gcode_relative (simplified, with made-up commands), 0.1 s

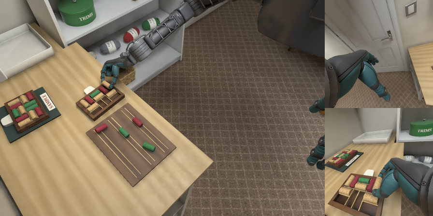R 354 -647 49, 66 -4 -75, -18 -98 -10, 27, tips 14 18 124, 15 75 125, 6 45 63, -10 43 56. L 493 54 454, 5 -11 -99, -98 -19 -3, 96, tips 15 12 123, 21 -106 124, 4 -106 125, -13 -107 122. Base. Camera 808 -76 817, -49 -30 -82, -52 85 -1

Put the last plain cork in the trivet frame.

T1 G91 G1 X-0.1 Y0.5 Z-1.6 A0.0 B0.0 C0.0 S11.5
